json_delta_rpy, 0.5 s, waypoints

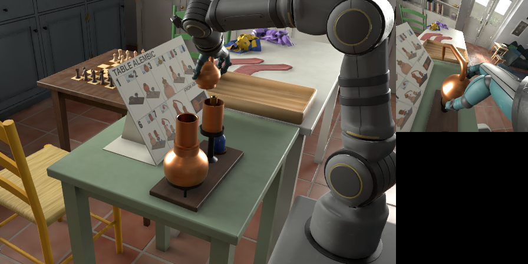R 461 -202 291, 37 -17 -91, -44 -90 -2, 63, tips 13 1 105, 20 77 105, 5 77 105. Base. Camera 86 676 645, 36 -80 -48, -90 -43 4

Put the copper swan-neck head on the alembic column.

{"arm": {"position": {"x": 0.7, "y": 115.0, "z": -15.7}, "rotation": {"roll": 0.0, "pitch": -0.8, "yaw": -20.3}, "grip": 0.59, "thumb": {"thumb_x": 1.1, "thumb_y": 27.1, "thumb_z": -2.0}, "index": {"index_x": -1.9, "index_y": -14.1, "index_z": -0.2}, "middle": {"middle_x": 0.6, "middle_y": -13.1, "middle_z": -1.0}}, "base": {"forward": -0.1, "left": -0.1, "turn_left": 0.0}}
